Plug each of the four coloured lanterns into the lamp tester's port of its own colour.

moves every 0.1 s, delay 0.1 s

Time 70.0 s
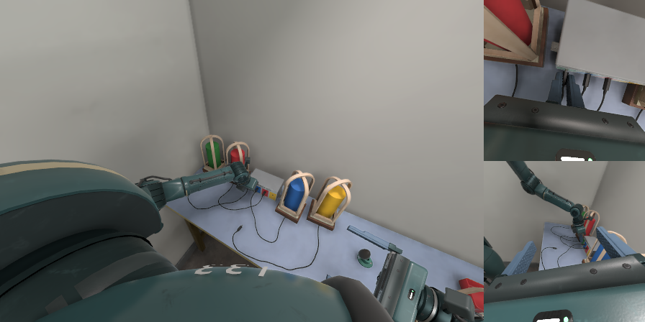C542 R557601284422508563554457572110e590603175 L511658376523589539586500449009e436594315 E531542

L503497506
L504496508502500499500
L505496509
L506496511503500498500
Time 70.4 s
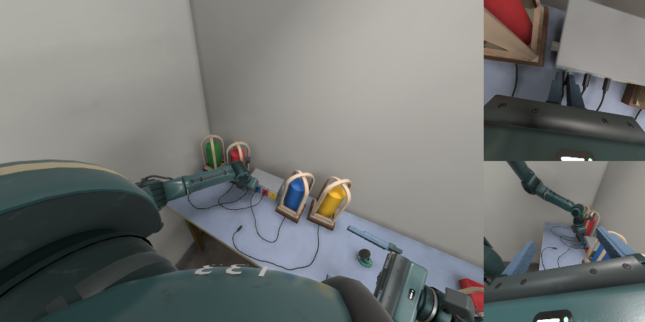C542 R557601284422508563554457572110e590603175 L511658377522590537586500449009e437594316 E531542

L507495513
L508495515
hold
hold
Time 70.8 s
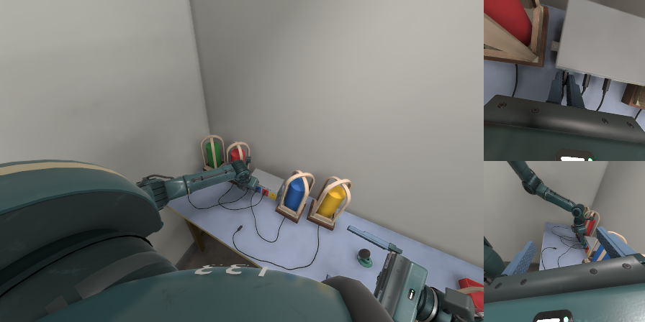C542 R558601284422508563554457572110e590603176 L511658377522591536586500449009e438594317 E531542

hold
hold
L507494513
L507495512
L503497506
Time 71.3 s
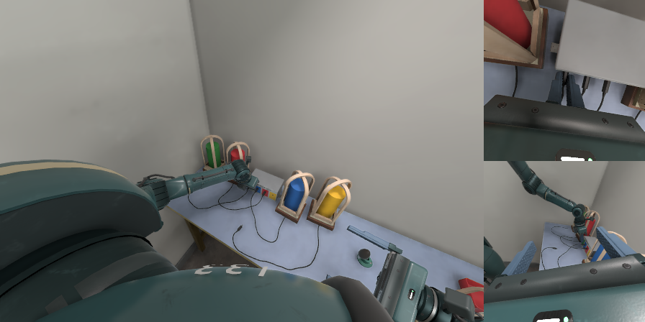C542 R558601284422508563554457572110e590603176 L511658378522591536586500449009e438594317 E531542

L500499500503500498500
L499500499
hold
hold
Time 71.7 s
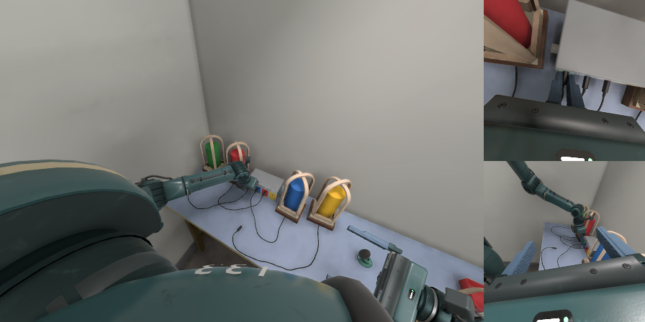C542 R557601284422508563554457572110e590603175 L511658377523589538586500449009e436594316 E531542

L500500499500500500514
hold
hold
hold
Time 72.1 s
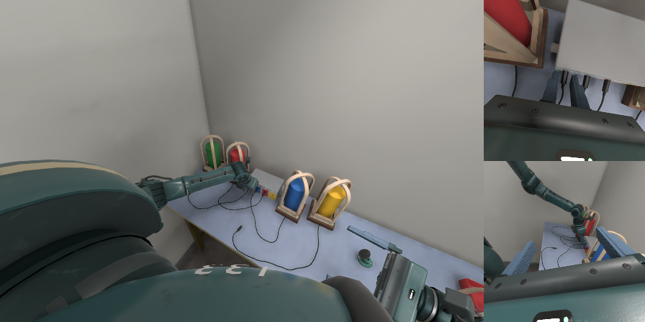C542 R557601284422508563554457572110e590603175 L511658377523589538586500449023e436594316 E531542

L498494496
L495485489
L491479478501500500500
L489478464503501498500
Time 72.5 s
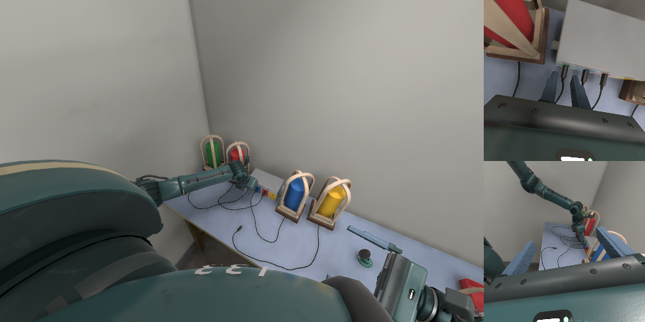C542 R557601284422508563554457572110e590603175 L510654374523589539586500449023e433593315 E531542

L487482454505503497514e462497481
L487489449508504495500
L489497448509505493500
L490505447509506493500
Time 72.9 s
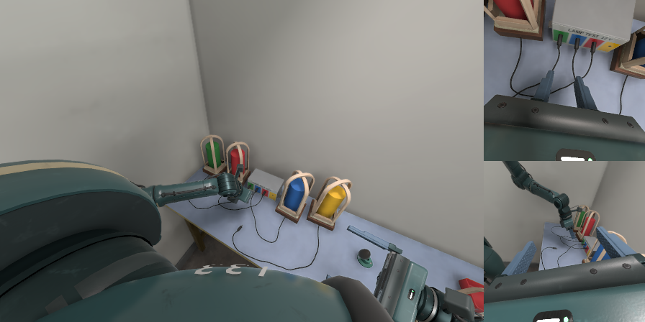C542 R557601284422508563554457572110e590603175 L504647354530584546584500445037e418591308 E531542

L491513449509506493500
L492521453509505492500
L494525463507504494500
L496526477504502497500e496511474
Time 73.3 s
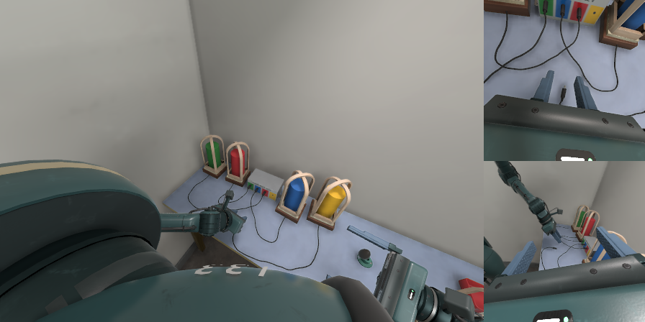C542 R557601284422508563554457572110e590603175 L500654333542573553579498439037e406591295 E531542

L498520490e501509484
L499510497e501504493
L500502500500501500500
hold
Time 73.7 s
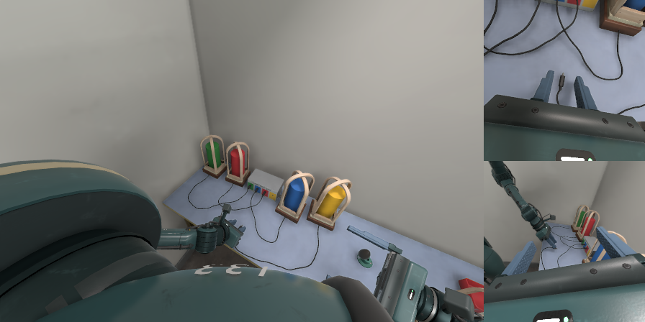C542 R557601284422508563554457572110e590603175 L500660329544571555578499438037e406595287 E531542

L500500500500500500500
L500500500
hold
L500504501
L500511501
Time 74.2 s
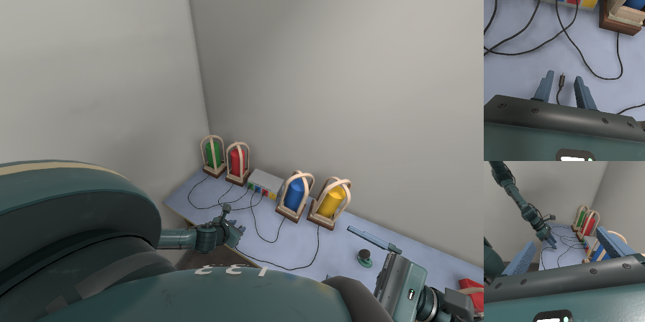C542 R557601284422508563554457572110e590603175 L500660329545571554578499438037e405595287 E531542

L501515501500501500484
L500514500
L500509500500500500500
L500504499
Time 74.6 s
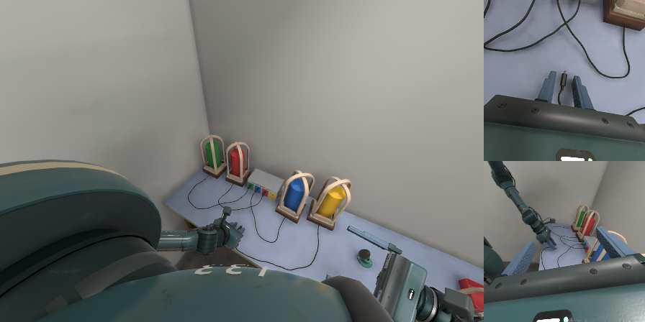C542 R557601284422508563554457572110e590603175 L500666329545571554578499437025e407597286 E531542

L500501500
hold
L500500500500500500478
hold
hold
